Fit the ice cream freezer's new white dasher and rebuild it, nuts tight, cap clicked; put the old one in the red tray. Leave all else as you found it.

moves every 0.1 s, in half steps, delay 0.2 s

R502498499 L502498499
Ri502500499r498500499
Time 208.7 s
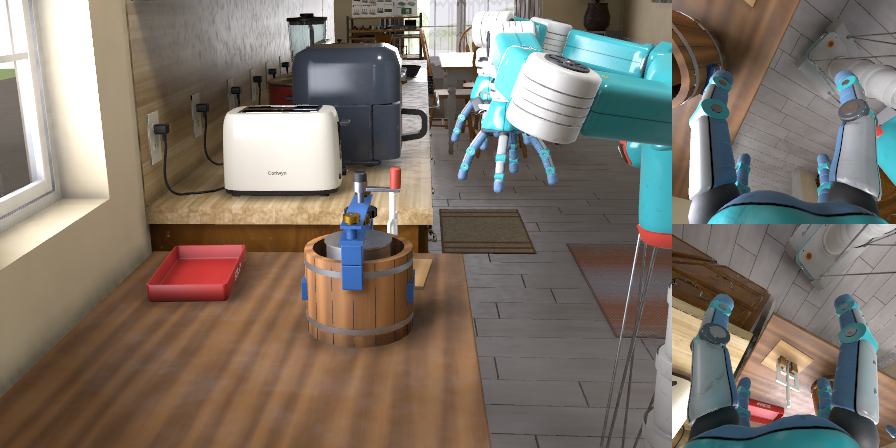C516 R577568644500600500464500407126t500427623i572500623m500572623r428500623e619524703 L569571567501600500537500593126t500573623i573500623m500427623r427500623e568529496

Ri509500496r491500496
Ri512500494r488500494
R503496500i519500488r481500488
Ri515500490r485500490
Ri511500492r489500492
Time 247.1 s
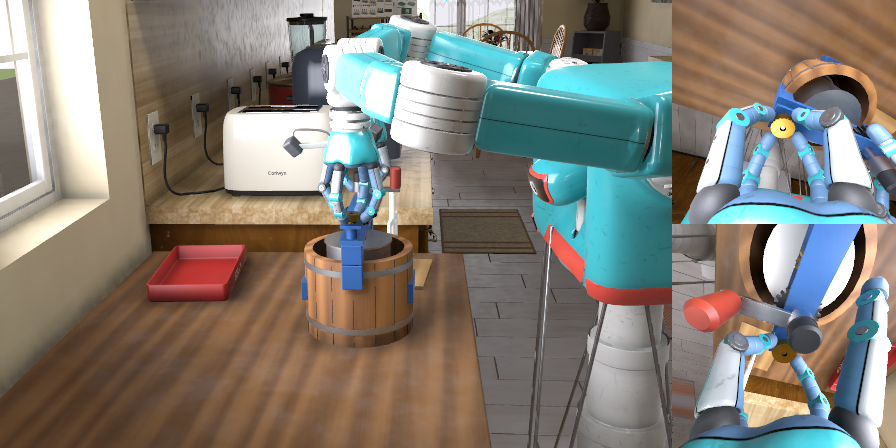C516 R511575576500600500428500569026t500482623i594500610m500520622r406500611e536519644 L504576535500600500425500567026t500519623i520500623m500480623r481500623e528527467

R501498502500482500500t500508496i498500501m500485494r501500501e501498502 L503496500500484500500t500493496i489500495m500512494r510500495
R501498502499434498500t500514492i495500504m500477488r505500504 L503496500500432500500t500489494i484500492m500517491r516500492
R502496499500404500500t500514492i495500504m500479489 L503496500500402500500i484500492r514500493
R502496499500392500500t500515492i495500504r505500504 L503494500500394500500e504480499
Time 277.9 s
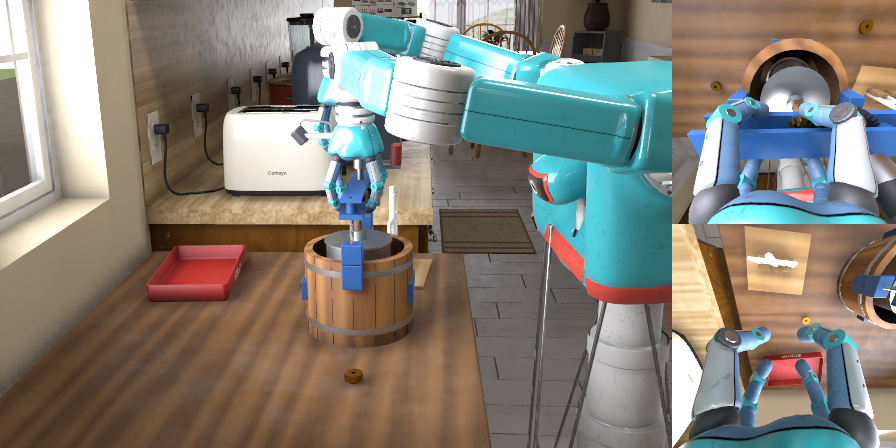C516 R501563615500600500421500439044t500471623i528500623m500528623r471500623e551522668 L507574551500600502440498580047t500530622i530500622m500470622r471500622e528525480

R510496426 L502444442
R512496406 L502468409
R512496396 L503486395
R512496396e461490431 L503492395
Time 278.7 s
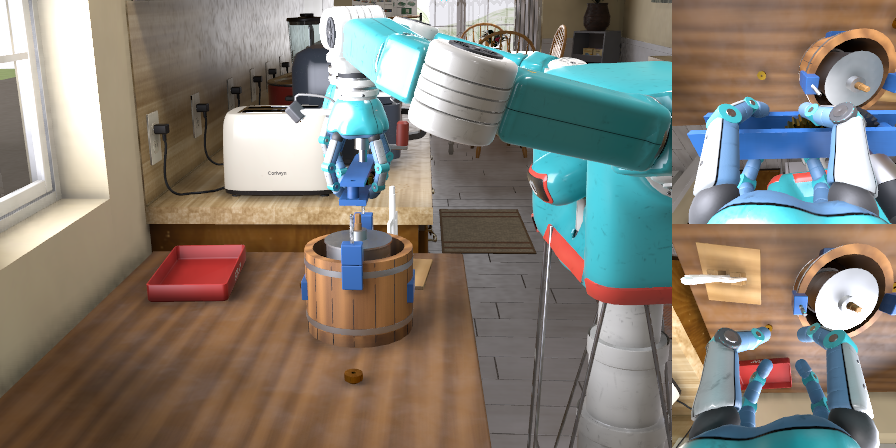C516 R505563577500600501421501439044t500471623i528500623m500528623r471500623e536520643 L507563515500600502440498580047t500530622i530500622m500470622r471500622e535521448

R511508407 L504494431
R511518420 L503494452
R508528453 L504492476
R505532483 L503492495
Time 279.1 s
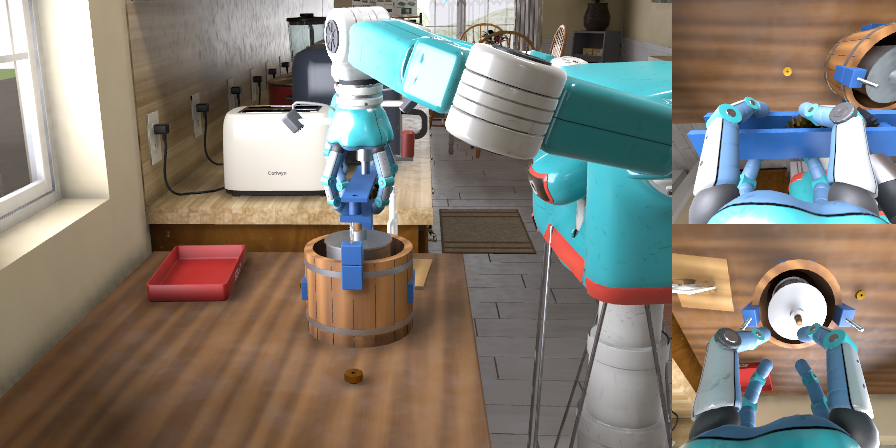C516 R508566557500600500421500439044t500471623i528500623m500528623r471500623e531521625 L507563499500600502440498580047t500530622i530500622m500470622r471500622e541522435

R503520500
hold
hold
hold
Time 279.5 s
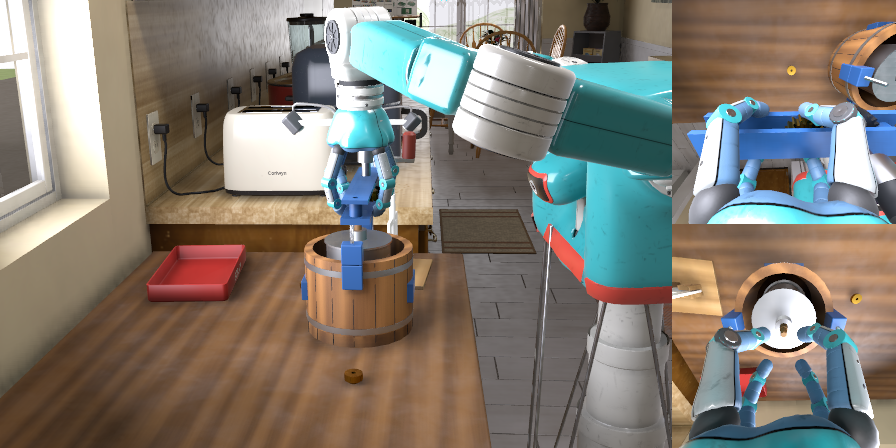C516 R508571555500600500421500439044t500471623i528500623m500528623r471500623e530523624 L507563498501600502440499580047t500530622i530500622m500470622r471500622e542522435

hold
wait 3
L503494500503500500500
hold
hold
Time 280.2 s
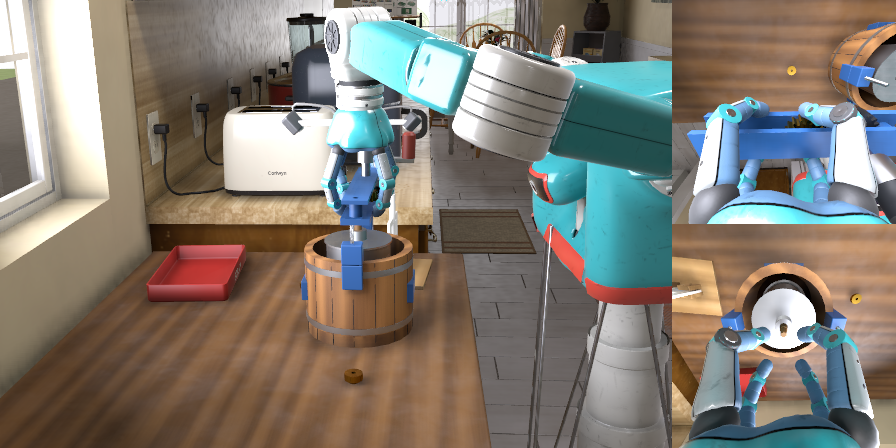C516 R508571555500600500421500439044t500471623i528500623m500528623r471500623e530523624 L507563498500600502440499580047t500530622i530500622m500470622r471500622e542522435

hold
R503514500t500502500i496500499m500497499r504500499
R503534500t500506499i490500497m500491498r510500497
R503544500t500502500i496500499m500497500r504500499
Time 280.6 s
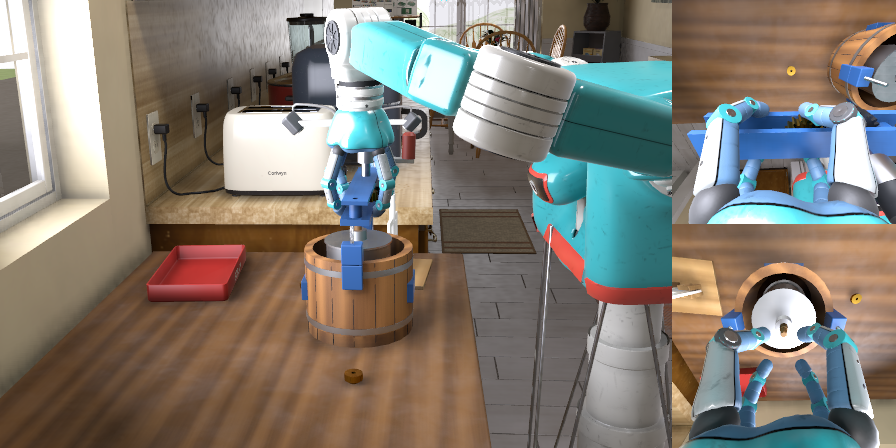C516 R508571555500600500421500439044t500471623i528500623m500528623r471500623e530523624 L507563498500600503440498580047t500530622i530500622m500470622r471500622e542522434

R503544500t500499501i503500501m500502501r498500501
R503540500t500497501r495500502
R503536500t500499500i502500501m500501501r498500501
R503532500t500505498i493500498m500493498r506500498e498512497
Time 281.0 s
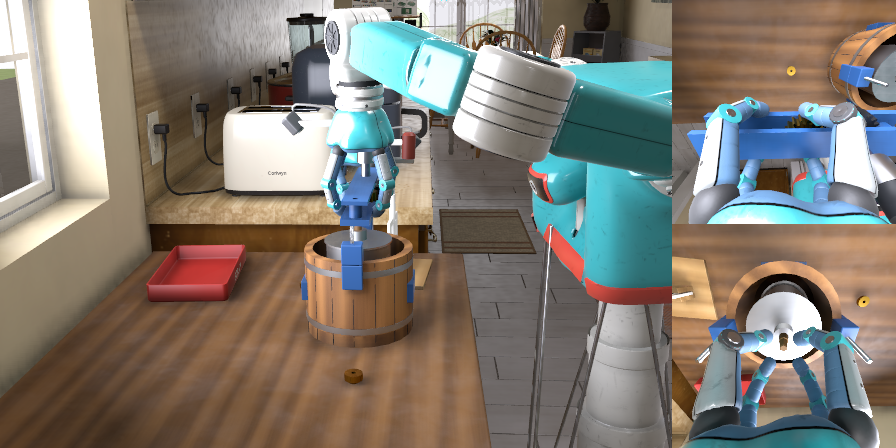C516 R508580555500600500421500439037t500474623i523500622m500524622r477500622e529528625 L507563498500600503440498580047t500530622i530500622m500470622r471500622e542522434

R503526500t500503500i498500500m500498500r502500500
R503512500t500506498i491500497m500492497r509500497
R503502500t500499501i502500501m500502501r498500501
hold
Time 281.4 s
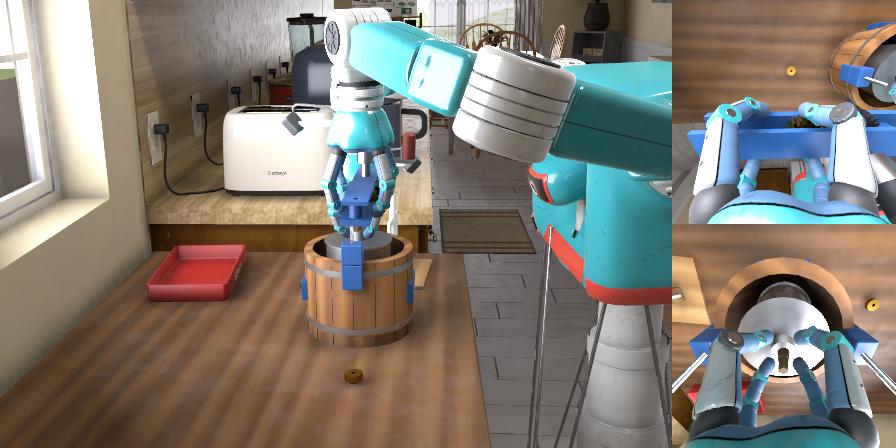C516 R508588555500600500421500439033t500476622i523500622m500523622r477500622e529532625 L507563498500600503440498580047t500530622i530500622m500470622r471500622e542522434

Rt500501501i499500501m500499501r501500501
Rt500504501i496500501m500497501r503500501
Rt500505500m500496500r504500500
Rt500505500i495500500m500495500r504500500
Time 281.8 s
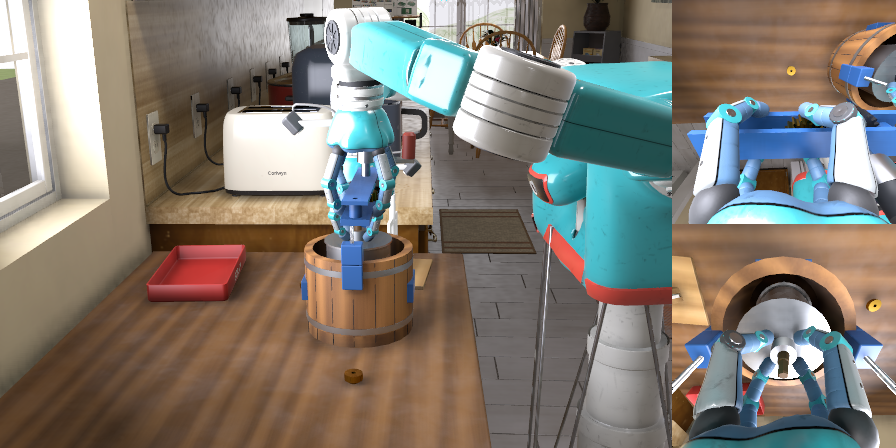C516 R508588555500600500421500439034t500476623i523500623m500523623r477500623e529532625 L507563498500600503440498580047t500530622i530500622m500470622r471500622e542522434

Rt500501499i498500499m500498499r502500499
Rt500507497i489500495m500490496r511500496
Rt500513493i481500489m500482490r519500490
Rt500517491i476500486m500477487r524500486
hold
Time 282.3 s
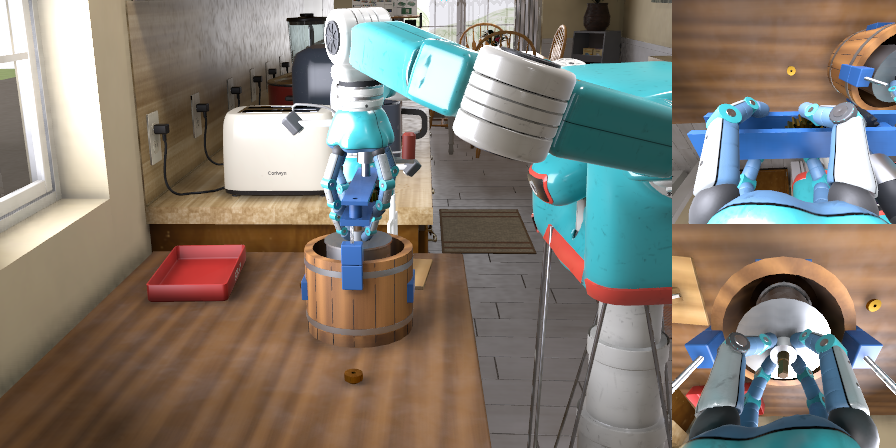C516 R508588555500600500421500439024t500481623i518500623m500518623r481500623e529532625 L507563498500600503440498580047t500530622i530500622m500470622r471500622e542522434

Ri478500488m500479488r523500487
Ri479500488
hold
hold
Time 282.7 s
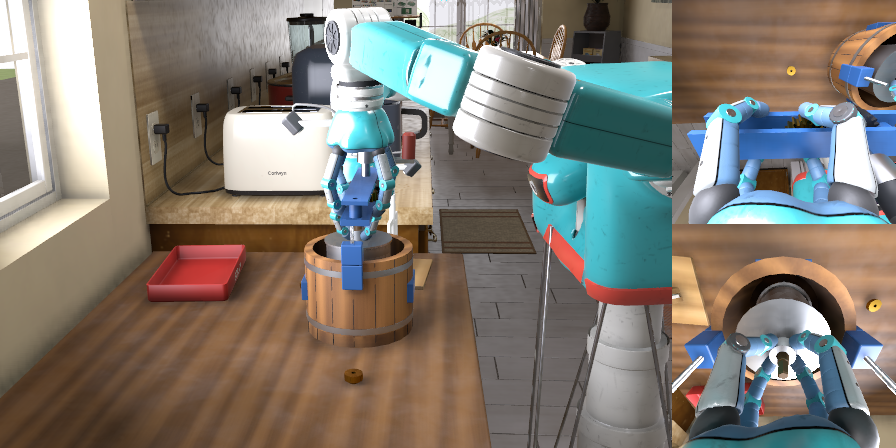C516 R508588555500600500421500439022t500482622i517500622m500517622r481500623e529532625 L507563498500600503440498580047t500530622i530500622m500470622r471500622e542522434

R503474500
R503450500
R503434500
R501424502
R497414510
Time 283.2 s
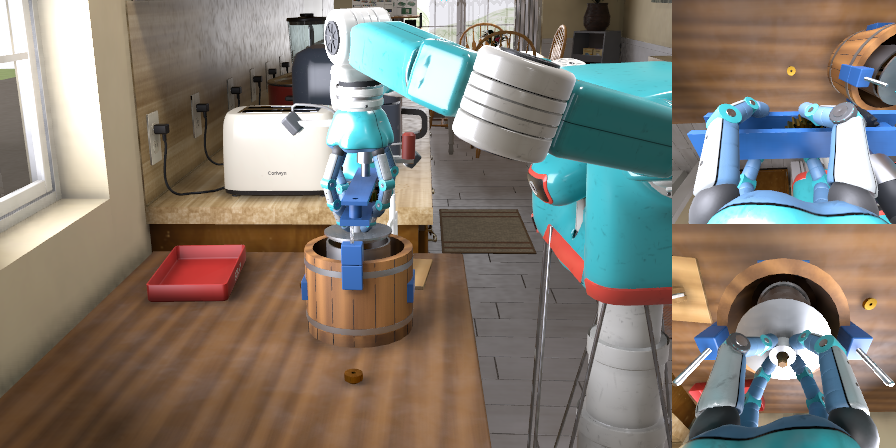C516 R508582555500600500421500439022t500482622i517500622m500517622r481500623e529528625 L507563498500600503440498580047t500530622i530500622m500470622r471500622e542522434

R493414523
R482440555
R470470585e515486560
R464492600
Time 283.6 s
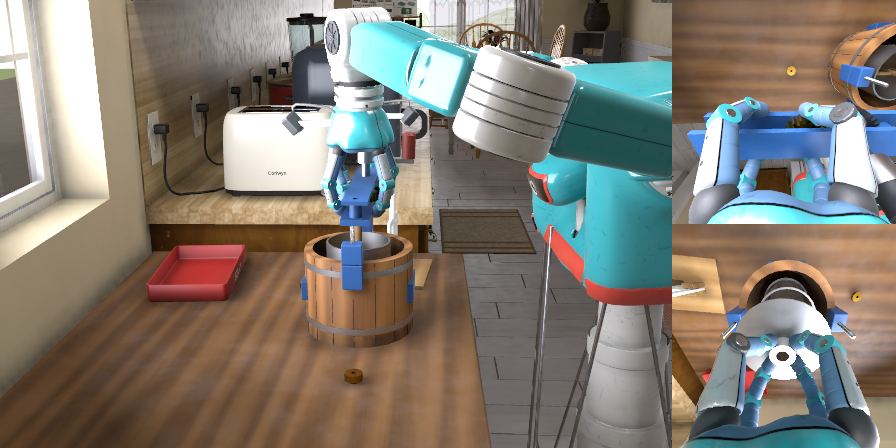C516 R506565558500600500421500439022t500482622i517500622m500517622r481500623e531521628 L507563498500600503440498580047t500530622i530500622m500470622r471500622e542522434

R463502601
R464504600i480499489m499480489r524499486
R465504597
R463504598
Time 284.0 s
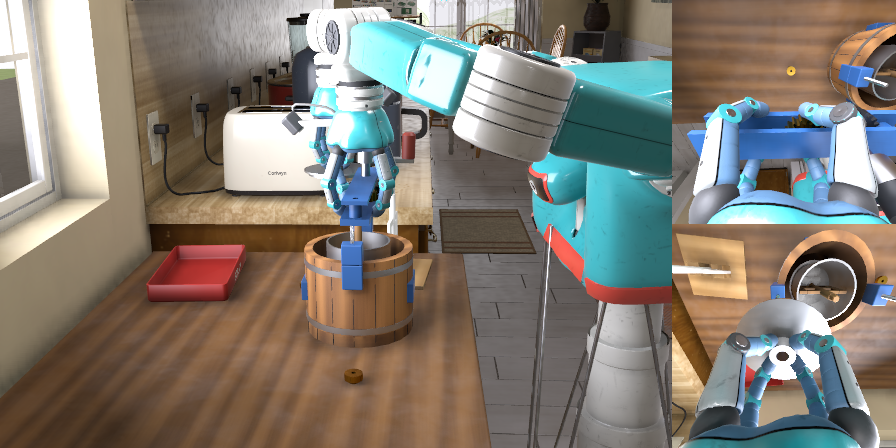C516 R499564577500600500421500439022t500482622i517500622m500517622r481500623e534521640 L507563498500600503440498580047t500530622i530500622m500470622r471500622e542522434

R464504600
R464502600i480499489m499480489r524499486e522502541 Lt500469483i457499470m501543470r543499470
R465506597i480499489m499480489r524499486
R467522590i480499489m499480489r524499486
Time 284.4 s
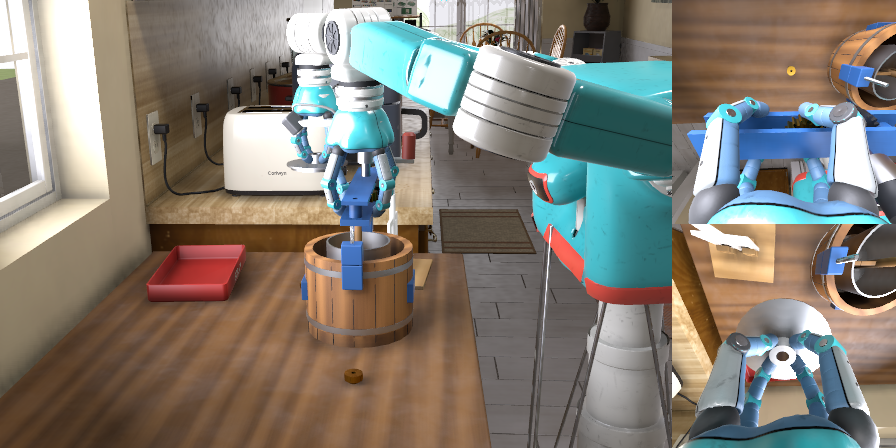C516 R490565599500600500421500439022t500482622i517500622m500517622r481500623e539524652 L507563498500600503440498580047t500530622i530500622m500470622r471500622e542522434

R472544581i480499489m498480489r524499486
R481568556i480499489m498480489r524499486
R491588530i480499489m498480489r524499486
R497600512i480499489m498480489r524499486
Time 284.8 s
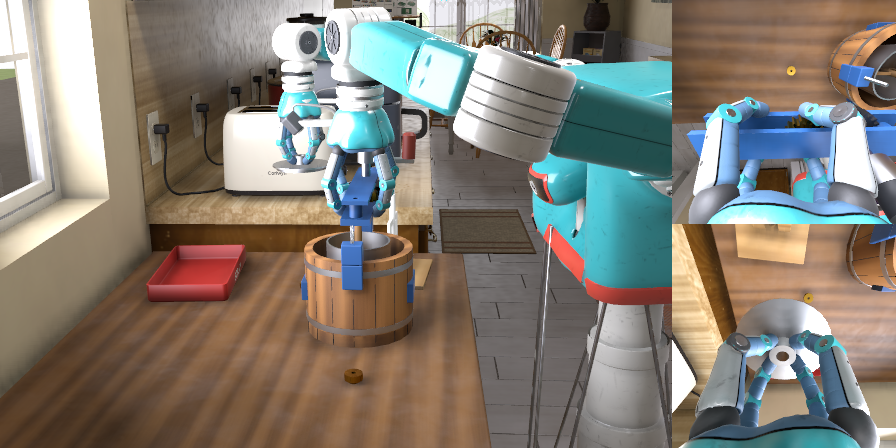C516 R482572619500600500421499439022t500482622i517500622m500517622r481500623e542527659 L507563498500600503440498580047t500530622i530500622m500470622r471500622e542522434

R502602503i480499489m498480489r524499486e497544502
R504602499i480499489m498480489r524499486e493542498
R503600498i480499489m498480489r524499486
R503596500i480498489m498480489r524499486
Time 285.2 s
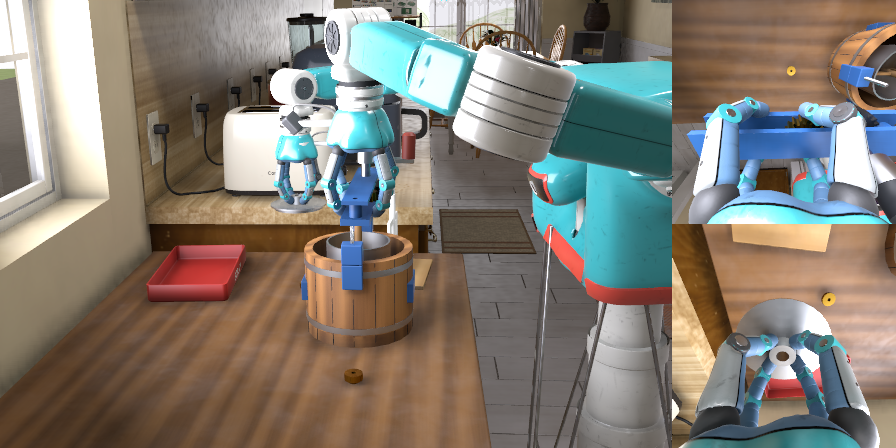C516 R480594623500600500421500439022t500482622i517500622m500517622r481500623e542538662 L507563498500600503440498580047t500530622i530500622m500470622r471500622e542522434

R503588500i480498489m498480489r524498486 Li457499470m501543470r543499470
R504568499i480498489m498480489r524498486 Li457499470m501543470r543499470
R503542500i480498489m498480489r524498486 Li457499470m501543470r543499470
R503518500i480498489m498480489r524498486 Li457499470m501543470r543499470
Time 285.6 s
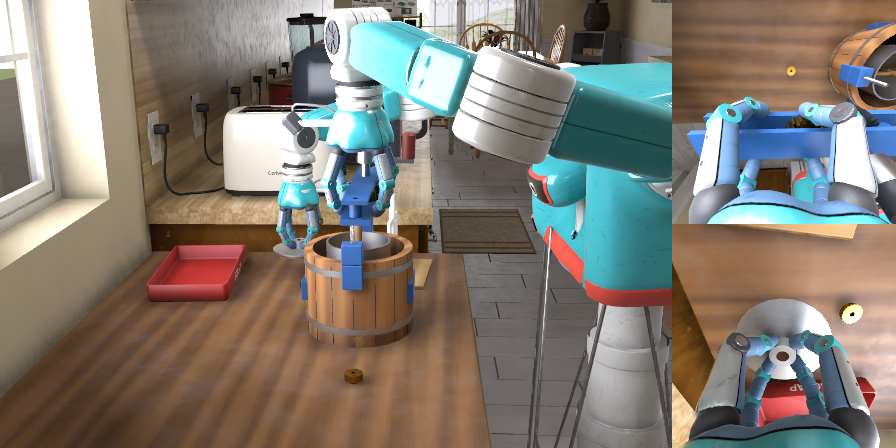C516 R480616623500600500421499439022t500482622i517500622m500517622r481500623e542548661 L507563498500600503440498580047t500530622i530500622m500470622r471500622e542522434

Ri480498489m498480489r524498486 Li457499470m501543470r543499470
Ri480498490m498480489r524498486 Li457499470m501543470r543499470
Ri480498490m498480489r524498486 Li457499470m501543470r543499470
Ri480498489m498480489r524498486 Li457499470m501543470r543499470
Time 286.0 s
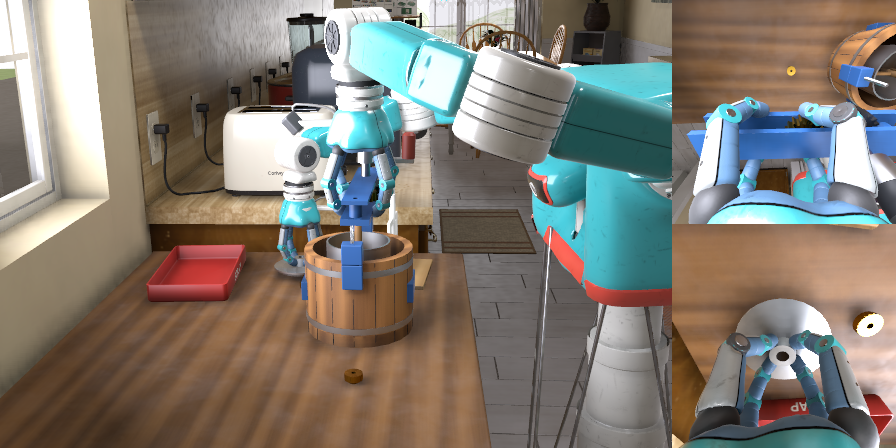C516 R480623623499600500421499439022t500482622i517500622m500517622r481500622e541552660 L507563498500600503440498580047t500530622i530500622m500470622r471500622e542522434

Ri480498489m497480489r524498486 Li457499470m501543470r543499470
R501498502i480498489m497480489r524498486 Li457499470m501543470r543499470
R501502502i480498489m497480489r524498486 Li457499470m501543470r543499470
R502506499502500499500i480498489m497480489r524498485 Li457499470m501543470r543499470
R503508498i480498489m497480489r524498485 Li457499470m501543470r543499470
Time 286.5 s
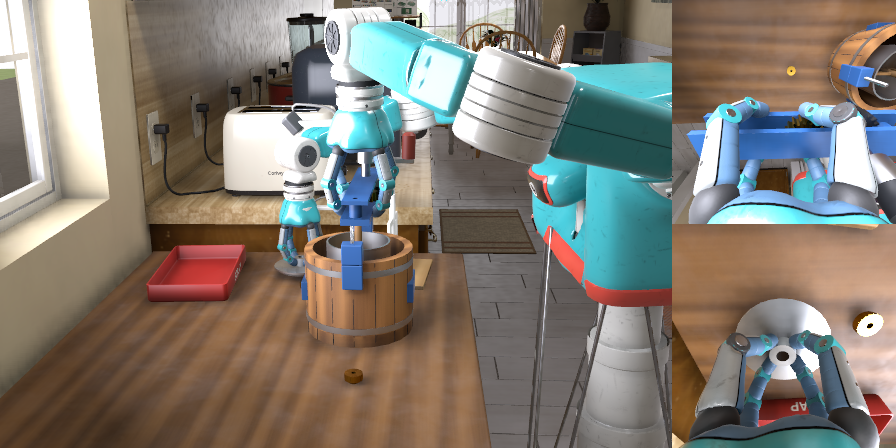C516 R480623623499600500421499439022t500482622i517500622m500517622r481500622e541552660 L507563498500600503440498580047t500530622i530500622m500470622r471500622e542522434

R504508499i480498489m497480489r524498486 Li457499470m501543470r543499470
R503508500i480498489m497480489r524498486 Li457499470m501543470r543499470
R503496500i480498489m497480489r524498486 Li457499470m501543470r543499470
Ri480498489m497480489r524498486 Li457499470m502543470r543499470
